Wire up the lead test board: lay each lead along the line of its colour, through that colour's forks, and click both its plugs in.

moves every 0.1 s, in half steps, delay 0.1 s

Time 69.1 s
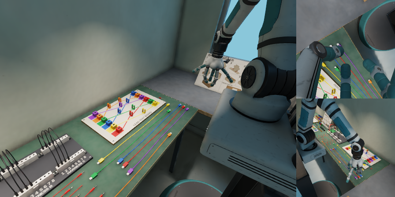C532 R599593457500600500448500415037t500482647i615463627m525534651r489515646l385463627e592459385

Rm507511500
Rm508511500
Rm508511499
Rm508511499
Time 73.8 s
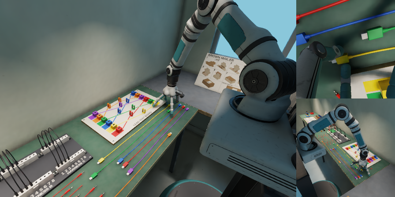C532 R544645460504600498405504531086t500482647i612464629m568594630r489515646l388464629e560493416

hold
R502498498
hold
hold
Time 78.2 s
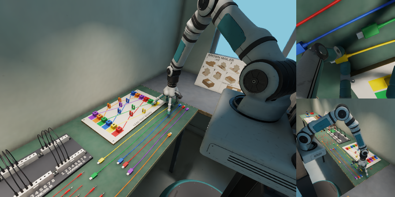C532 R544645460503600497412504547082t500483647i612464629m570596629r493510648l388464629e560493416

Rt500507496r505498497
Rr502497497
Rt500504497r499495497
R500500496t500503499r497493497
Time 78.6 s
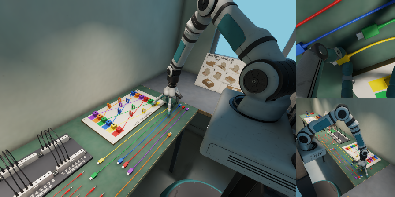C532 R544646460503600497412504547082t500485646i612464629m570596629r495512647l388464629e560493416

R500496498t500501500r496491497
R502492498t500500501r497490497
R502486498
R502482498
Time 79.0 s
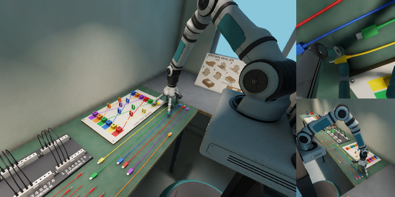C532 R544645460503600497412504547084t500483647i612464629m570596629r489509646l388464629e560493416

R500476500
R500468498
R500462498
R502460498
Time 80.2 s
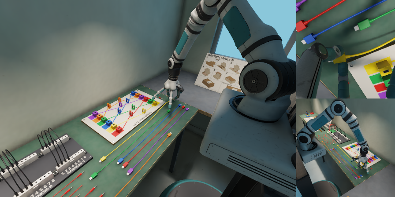C532 R544633460503600497412504547084t500482648i612464629m570596629r489508646l388464629e562485411

R483434508502488502500
R461430510502484502500
R438442512502484502500
R424466512502484502500
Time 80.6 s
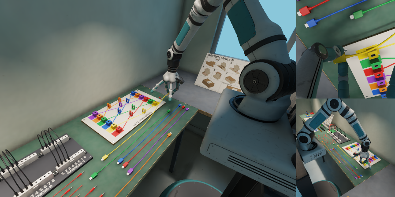C532 R538619462501600499407502538084t500482648i612464629m570596629r489508646l388464629e563478405

R423500510502484502500
R429530505502486502500
R458558502502492502500
R486574501
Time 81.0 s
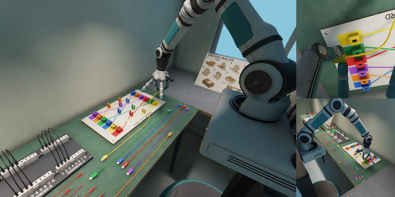C532 R522622464501600500404501527084t500482648i612464629m570596629r488508646l388464629e556481405

R500566498
R502548498
R500524500
hold
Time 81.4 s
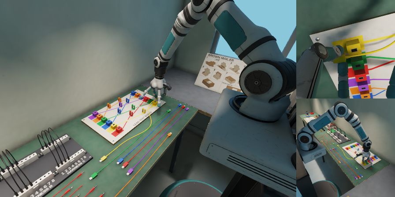C532 R522635464500600500404500527084t500482648i612464629m570596629r488508646l388464629e552490410

R502498498
hold
hold
R500498498500498500500
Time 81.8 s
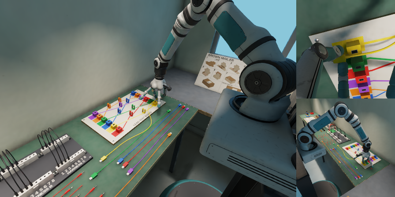C532 R522635464500600500404500527084t500482648i612464629m570596629r488508646l388464629e552491411

R500504498500494500500t500504497r509504500
R502514496500490500500t500505496r511505500
R502518496500490500500t500506495r512504500
R502516496500494500500t500505497r509500498
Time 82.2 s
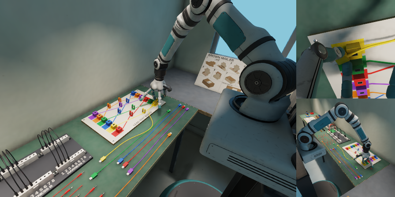C532 R522637464500600500402500522083t500485645i612464629m570596629r496514647l388464629e551492411

R502516496t500504499r503496499
R503518494t500503501r497494499
R503520490t500502502r491492500
R503524490t500503501r489495500
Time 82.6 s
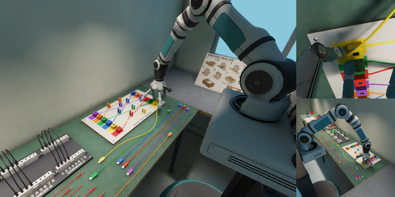C532 R521638465499600501402499520082t500483647i612464629m570596629r500511645l388464629e551493412

Rt500505499r487497502
R507520491t500508496r484501505
R509512491t500511493r485500505
R509500493t500512490r486499504
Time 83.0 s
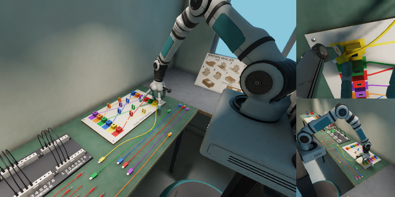C532 R521638464499600501402499520081t500482649i612464629m570596629r496509643l388464629e551493412

R506496497t500511489r488496503
R504498500r491492501
Rt500505496r501491499
Rt500499503r510497499
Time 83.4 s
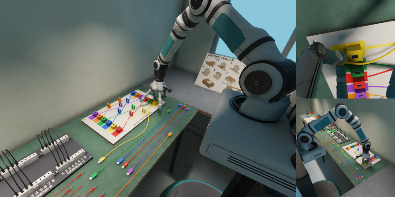C532 R522638464500600500402500520084t500490640i612464629m570596629r480510649l388464629e551493412

Rt500501503
Rt500502502
Rt500501503
Rt500497504
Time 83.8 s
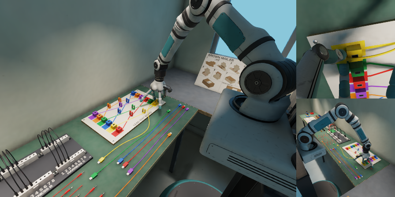C532 R522638464500600500402500520083t500488644i612464629m570596629r487513650l388464629e551493412

hold
Rt500505500r508492495
Rt500511497r512489491
Rt500515495r513490492
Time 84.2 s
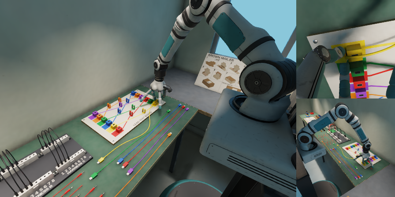C532 R522638464500600500402500520083t500486649i612464629m570596629r490511649l388464629e551493412

Rt500518492r513490491
Rt500519488
Rt500519486
Rt500514488
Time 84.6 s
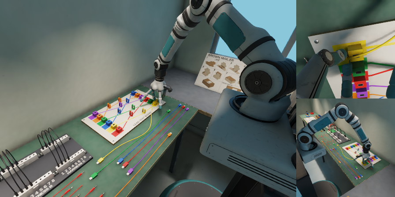C532 R522638464500600500402500521081t500492647i612464629m570596629r493517650l388464629e551493412

hold
hold
hold
R495480489
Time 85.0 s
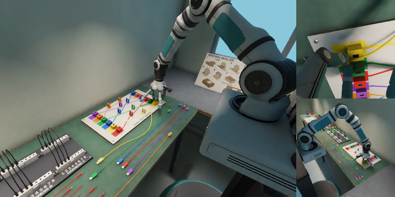C532 R522638464500600500402500521080t500495642i612464629m570596629r491519651l388464629e551493412

R490464481
R479466468
R472478461
R470490457
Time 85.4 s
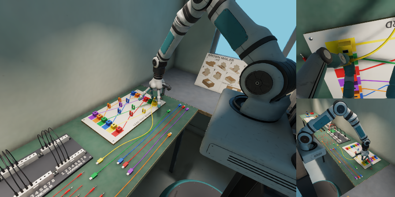C532 R518632459500600500402500520080t500496642i612464629m570596629r495521650l388464629e551488408

R472496461
R479506470
R486510480
R495508489
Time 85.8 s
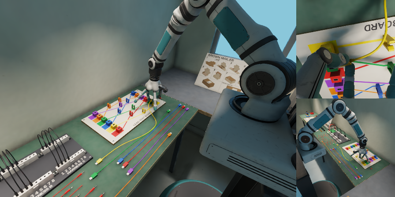C532 R513633452500600500402500520080t500496641i612464629m570596629r495521650l388464629e547486404

R500502496500500502500
hold
hold
hold
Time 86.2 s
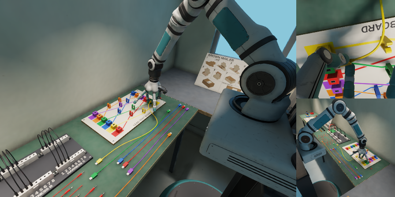C532 R512633451500600500402500520080t500496641i612464629m570596629r495521650l388464629e546487404

R507516495496526502500
R511534491494548503500
R509534493496536502500
R506522499
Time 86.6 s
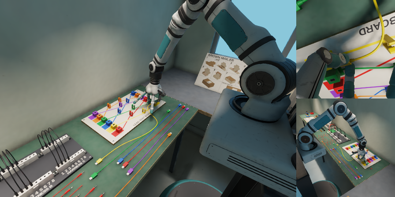C532 R513638450498600497409500541080t500496641i612464629m570596629r495521650l388464629e546489406

R504510502
R504502504
R505498507
R509496509
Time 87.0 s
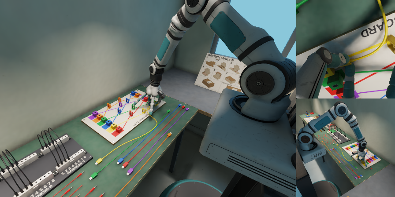C532 R514640451498600497410500543080t500496641i612464629m570596629r495521650l388464629e546491408

R509488509502500500500
R509480507
R509478509502500498500
R509480511
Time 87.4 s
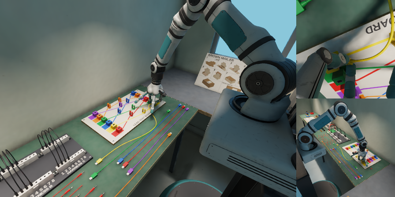C532 R516638453498600498410499543080t500496641i612464629m570596629r497522650l388464629e547490408

R511484513502500498500
R513488513t500489508
R513492513
R512494515502500498500
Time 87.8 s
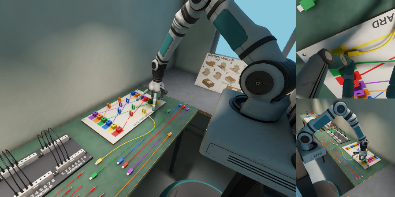C532 R518635456499600499410500543071t500496642i612464629m570596629r501509645l388464629e549488407

R511496511
R507498507
hold
R500496498500502500500
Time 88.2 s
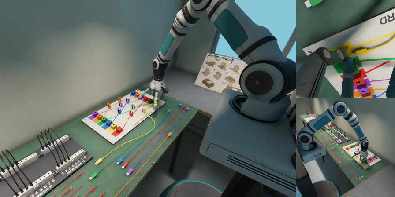C532 R520635458500600500410500543073t500489647i612464629m570596629r503503641l388464629e550488408

R497478492502508502500
R495462489504518502500
R497466492508538505500
R501480494511560507500
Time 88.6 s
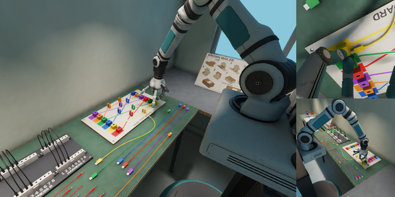C532 R519630457499600502415498552073t500489647i612464629m570596629r503503641l388464629e551485406

R502486496511568509500
R500488498511568509500
R498490498512564505500
R497494494512556503500
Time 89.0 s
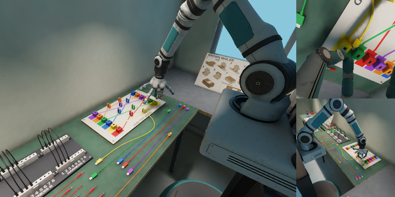C532 R519627457497599512451488586073t500489647i612464629m570596629r503503641l388464629e552480402

R497496494512552501500
R497498494510550499500
R493498493510550497500
R493498493512552497500
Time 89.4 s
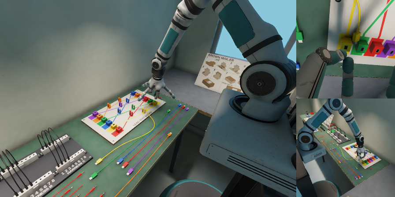C532 R518627456503598521487480597073t500489647i612464629m570596629r503503641l388464629e549479399

R493498493512556497500
R493498491512558499500
R495500493510554499500
R494498495508542499500
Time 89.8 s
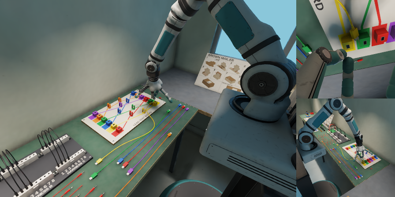C532 R516626455515596526527471592073t500489647i612464629m570596629r503503641l388464629e544481397

R498498498506524499500
hold
hold
hold
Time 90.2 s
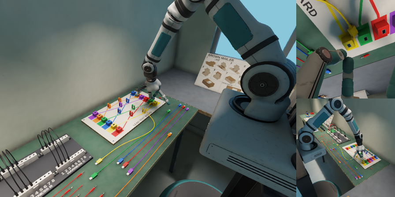C532 R516626454520594526540468586073t500489647i612464629m570596629r503503641l388464629e542482396

hold
hold
hold
hold
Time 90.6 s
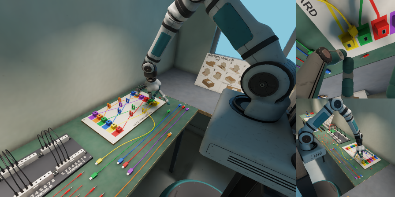C532 R516626454520594526540468586073t500489647i612464629m570596629r503503641l388464629e542482396

hold
hold
hold
hold
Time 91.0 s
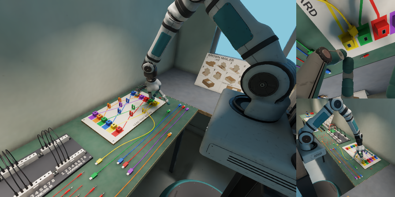C532 R516626454520594526540468586073t500489647i612464629m570596629r503503641l388464629e542482396

hold
hold
hold
hold
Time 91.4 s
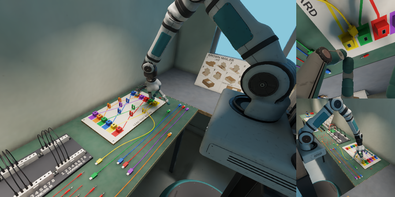C532 R516626454520594526540468586073t500489647i612464629m570596629r503503641l388464629e542482396

Rt500490500m497496504r492503502
Rm491488511
Rm491488511r493505502
Rm491487510r494507503
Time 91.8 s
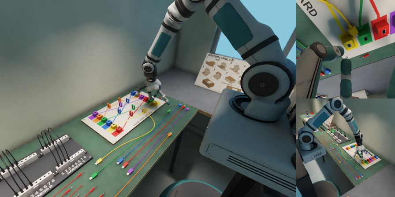C532 R516626454520594526540468586074t500481647i612464629m565589635r497505642l388464629e542482396

Rm490487509r494508503
Rm490486508r493509503
Rm490487507
Rm493490504
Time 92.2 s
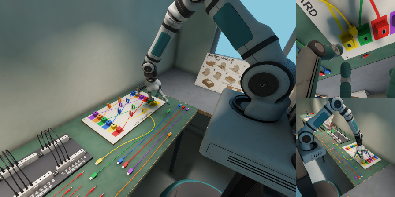C532 R516626454520594526540468586069t500480647i612464629m553573646r490514645l388464629e542482396

Rm495492502r499502501
Rm496495501
Rm496495501
Rm496495500
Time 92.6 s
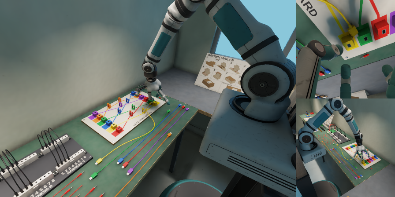C532 R516626454520594526540468586064t500480647i612464629m546564649r488517647l388464629e542482396

R502498498500496500500
R500498502496482502500m498497500
R499496506492466501500m497496500
R499496512490452503500m497496500
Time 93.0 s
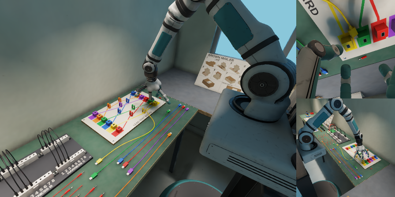C532 R515626455517595526532470590060t500480647i612464629m543559650r488517647l388464629e542482396

R499496512488444503500
R499494512488444503500m498497499
R497494512490446503500m498497499
R497496514490446503500m498497499
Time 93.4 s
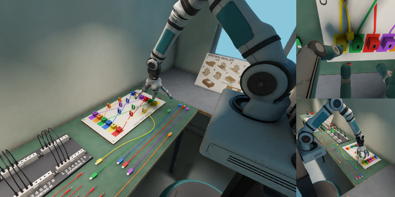C532 R514626457505597522494478597056t500480647i612464629m539554649r488517647l388464629e546481398

R497496512488446501500m497496499
R497496512488444499500m497496499
R497496514488440499500m497496499
R497496514488438497500m497496499
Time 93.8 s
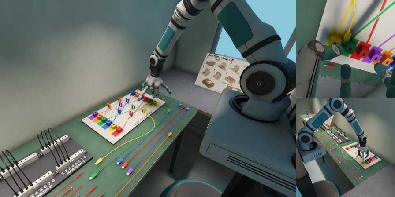C532 R513625460497599513454487588052t500480647i612464629m536550648r488517647l388464629e549481401

R495494512488438495500m498497499
R495496512489438493500
R497496512489438493500
R497504508491440491500
